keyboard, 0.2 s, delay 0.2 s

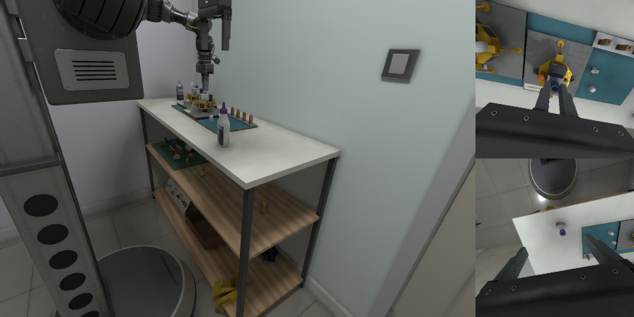R -72 -14 753, 0 100 0, -60 0 80, 110. L -165 178 1234, 0 100 0, 55 0 -84, 17. Camera 1146, 2 43 90, 100 -4 0

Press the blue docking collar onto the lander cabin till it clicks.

L> d1 f3 x7
